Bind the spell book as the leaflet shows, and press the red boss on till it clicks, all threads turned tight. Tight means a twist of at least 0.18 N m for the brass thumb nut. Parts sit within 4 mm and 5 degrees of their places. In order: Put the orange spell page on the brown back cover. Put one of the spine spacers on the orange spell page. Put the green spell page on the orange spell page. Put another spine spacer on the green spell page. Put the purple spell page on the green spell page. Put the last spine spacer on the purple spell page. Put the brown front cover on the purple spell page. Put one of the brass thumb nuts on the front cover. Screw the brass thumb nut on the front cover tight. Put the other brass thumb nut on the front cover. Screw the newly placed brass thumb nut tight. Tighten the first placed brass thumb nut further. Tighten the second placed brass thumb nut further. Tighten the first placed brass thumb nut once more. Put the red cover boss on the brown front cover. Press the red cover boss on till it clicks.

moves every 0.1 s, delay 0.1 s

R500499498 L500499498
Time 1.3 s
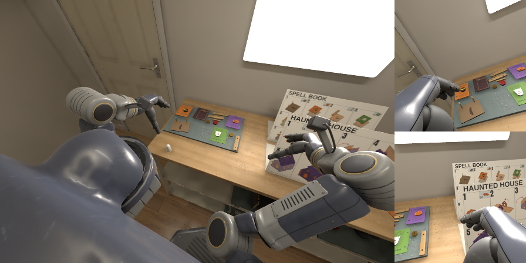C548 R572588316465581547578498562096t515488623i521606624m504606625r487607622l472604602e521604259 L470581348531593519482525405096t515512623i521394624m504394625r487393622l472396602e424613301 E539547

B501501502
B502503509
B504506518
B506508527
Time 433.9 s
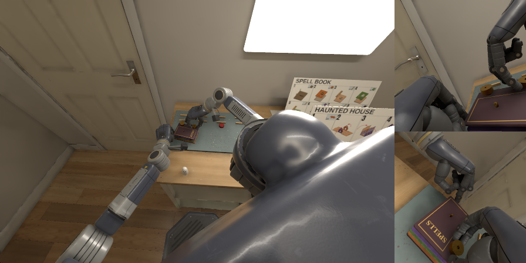C552 R500637371494600504400494507018t515530624i524564625m506563626r490540566l478539560e579600314 L470641364514579560521557421000t521456580i518453624m506457574r490460566l478461560e427616245 E459552

Rt500503500i499496500m500497500r500501500l501500500
hold
R500501498500501500500t499501501m501500500r500500501 L501499499
R499501498499510500500t500508497i498496498m501495497r500500499l500500499e504502494
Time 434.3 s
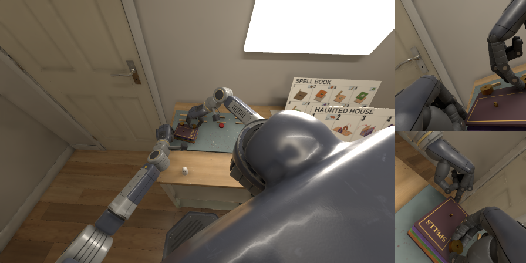C552 R500637372494600504400494507015t515531624i525561626m505562626r490541566l479539560e579600314 L470641364514579560521557421000t521456580i518454624m506457574r490460566l478461560e427616245 E459552

R499501498499522500500t502520493i498491496m500490495r500500497l500500497
R500501498498535501500t503526490i497487495m500486494l501500497
R499501497497545502500t504526489i497486495m500485493r500500497
R498500498497549502500t506524490m500484493r500500497l501501498
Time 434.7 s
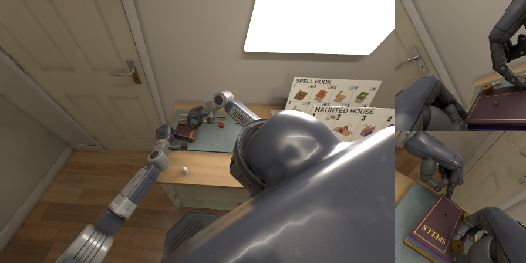C552 R500637371495600503411494545007t512537622i525558624m505561625r490541563l479539557e581605305 L470641364514579560521557421000t521456580i518453624m506456575r490460566l478461560e427616245 E459552

R497499499498549502500t508522490i497490496l501500498
R498498500499538502500t511521492i497494498m500485494r500500497l500500498
R499498500500518502500t511517494i498496499m501488496r500500497l500500498
Rt511514495i498497499m501490496l500500498
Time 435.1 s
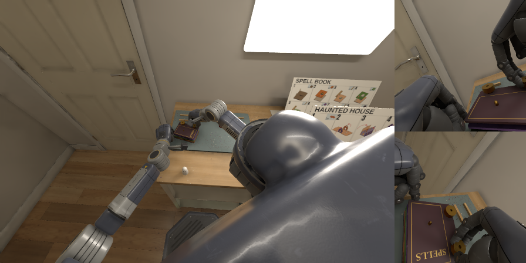C552 R500637371494600504452494587006t509537622i524555624m505561625r490540560l479539555e574614300 L470641365514579560521557421000t521456580i518453624m506456575r490460566l478461560e427616245 E459552

Rt511511497i498498499m500491496r500501497l501501498
R499499498500501500500t511506499i498499500m500493497l501501498
Rt509504499i498499499m500493497l500501498
Rt508503499r499501499
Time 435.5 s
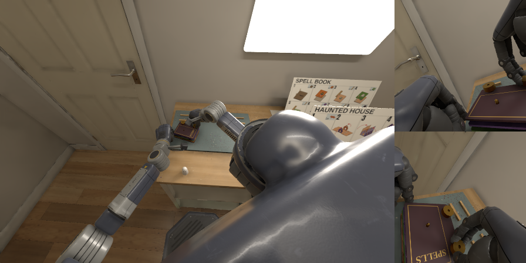C552 R500637371494600504453494588009t515536623i524558625m506563626r491541557l479540553e574614300 L469641365514579560521557421000t521456580i518453624m506456575r490460566l478461560e427616245 E459552

Rt500502499i499499499l500501499
Rt499502500m500497499
Rt498501500i500501501m500501500r501499500l501500501
R499500498t499500500i500502501m500502500
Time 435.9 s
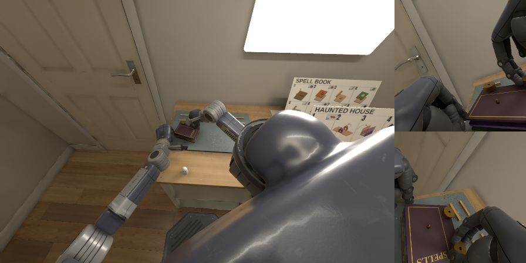C552 R500637371494600504454494588010t518535623i524557624m505563626r490542557l478541551e574614300 L470641364514579560521557421000t521456580i518453624m506456575r490460566l478461560e427616245 E459552

Rt499498500i500504501m501502500
Rt499494500i500508500m501504500r500500502l501499502
Rt498487500i500515500m501509499r499499505l501499504
Rm501507499r499499506l500499505
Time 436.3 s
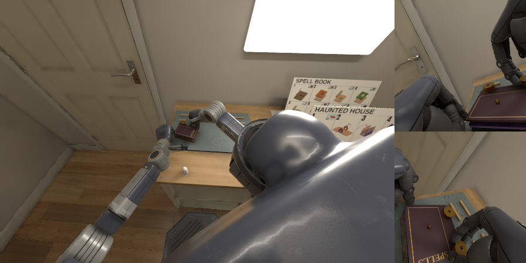C552 R500637371494600504454494588020t517531624i524563625m506568626r491541558l478540553e574614300 L470641364514579560521557421000t521456580i518453624m506456575r490460566l478461560e427616245 E459552

Rt498491500r499499506l500499504
Rt499495501r500500504l500499503
Rr500501503
Rl501500501
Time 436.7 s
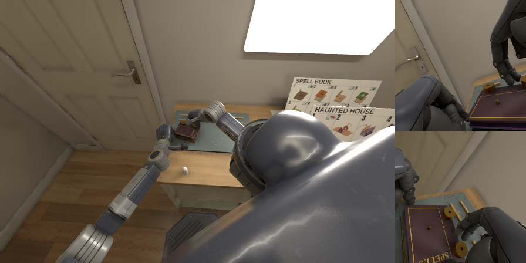C552 R500637371494600504454494588039t515520624i524574625m506574625r490539565l478539559e574614300 L470641364514579560521557421000t521456580i518453624m506456575r490460566l478461560e427616245 E459552

R500498499
R500493499
R500488499
R500490498
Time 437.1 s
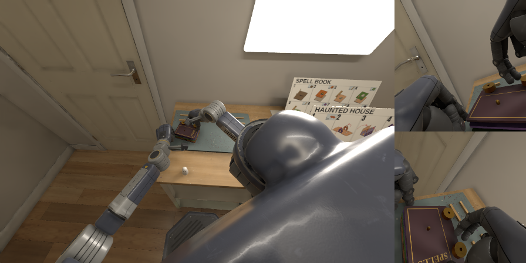C552 R500635371494600504454494588040t515519625i524574625m506574625r490540566l479539559e574613301 L470641364514579560521557421000t521456580i518454624m506457574r490460566l478461560e427616245 E459552

R500495499
hold
hold
R500496498 L496497499
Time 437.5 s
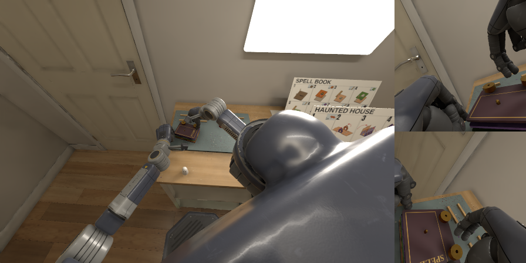C552 R500634371494600504454494588040t515519625i524574625m506574625r490540566l479539559e574613302 L470641364514579560521557421000t521456580i518454624m506457574r490460566l478461560e427616245 E459552

R501491499 L491493499
R505488500 L485486497
R509487501 L481479494
R515488503e510491502 L478473491
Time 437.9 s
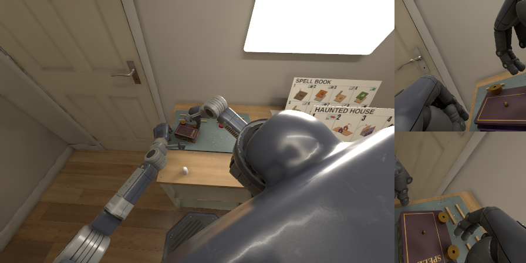C552 R501630371494600504454494588040t515519625i524574625m506574625r490540566l479539559e575611303 L465637364514579560521557421000t521456580i518454624m506457574r490460566l478461560e422615244 E459552

R519490505 L478471489
R522493506 L483475490e480491495
R521496505 L489480492e485491497
R513498503 L495489495e492495499
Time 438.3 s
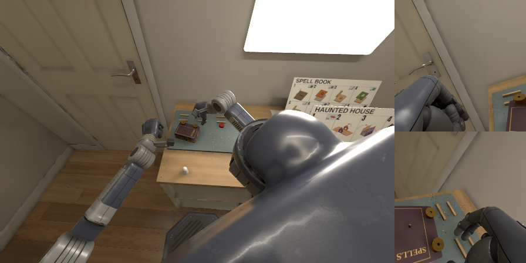C552 R510626374494600504454494588040t515519625i524574625m506574625r490540566l479539559e580608301 L457626361514579560521557421000t521456580i518454624m506457574r490460566l478461560e414612241 E459552

hold
hold
hold
Rt500499500i500502501m500499500
Rt500493501i498510502m499491497 L500499498
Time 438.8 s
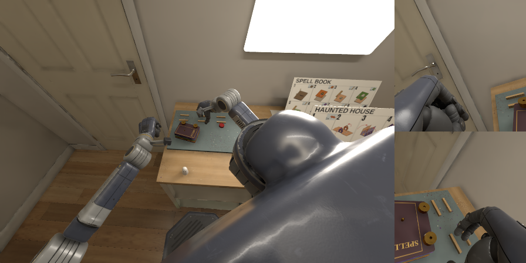C552 R512626374494600504454494588040t515519625i524575625m506574625r490540566l479539559e580608301 L456624360514579560521557421000t521456580i518454624m506457574r490460566l478461560e414612241 E459552

Rt500482501i496520501m499478480
Rt500474499i494524499m499471460
Rt500475498i494521497m501479455
Rt500484497i495512497m501492470
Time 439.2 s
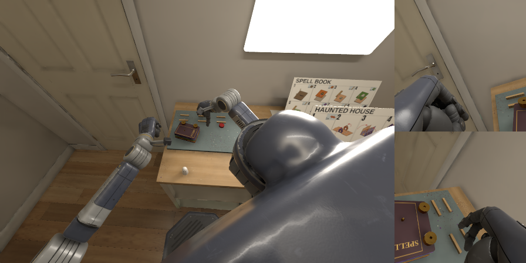C552 R512626374494600504454494588062t515495625i518601626m505545588r490540566l479539559e580608301 L456624360514579560521557421000t521456580i518454624m506457574r490460566l478461560e414612241 E459552

Rm501498490
Rm500500496
Rm500500498
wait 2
R505496499506494499500t500509502i499497501
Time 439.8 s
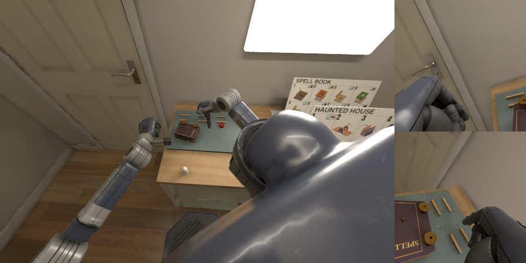C552 R512626374494600504454494588072t515487623i516605624m506544574r490540566l479539559e580608301 L456624360514579560521557421000t521456580i518454624m506457574r490460566l478461560e414612241 E459552

R511494500511488499500t500516501i499489501
R512495500512488499500t500516498i500488501
R511497501510489498500t500512494i500488498
R510498501509489498500t500511488i500488490e483520482
